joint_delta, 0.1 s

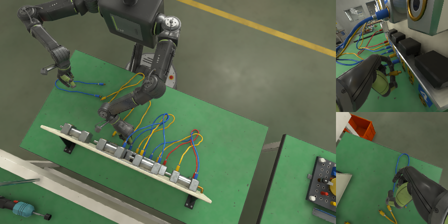R joints 93 50 -85 117 -104 93 -11, 484 -177 999, 39 52 -76, 1 -83 -56, 15, tips 17 26 107, 17 68 107, 7 43 74, -10 40 66, -22 39 59. L joints 94 12 -121 70 -119 94 -21, 624 200 892, 41 17 -90, -1 -98 -19, 2, tips 19 -34 106, 24 -57 107, 7 -46 62, -11 -44 55, -22 -42 50. Torso joints 400. Base. Camera 653 462 2110, -22 -9 -97, -39 92 0

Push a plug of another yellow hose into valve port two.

R500500500501500500500501t500499500i500501500m500500500r500500500l501500500 L498494501481499493489498t501489494i497512492m500500500r500500500l501500500 B500500500
